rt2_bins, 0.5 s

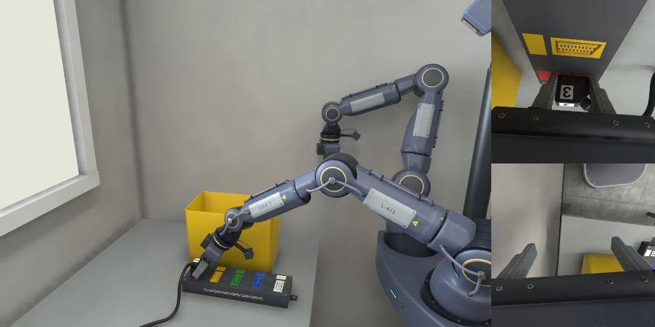R 292 -340 274, 0 0 -100, 0 100 0, 110. L 715 -67 58, 56 -12 -82, 21 98 0, 46. Camera 528 878 673, 5 -96 -28, -100 -5 -1

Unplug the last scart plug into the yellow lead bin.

0 127 128 128 128 128 128 0 129 132 193 115 124 129 171
